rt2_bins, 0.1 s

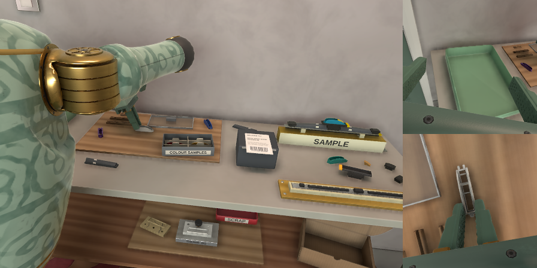R 522 -256 38, -6 -34 -94, -99 16 0, 15. L 387 337 334, 77 -48 -41, -55 -83 -6, 110. Base. Camera -412 -395 522, 87 -9 -49, -8 -100 4

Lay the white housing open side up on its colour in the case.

0 124 121 139 132 129 130 228 128 128 128 128 128 128 0 128 128 128
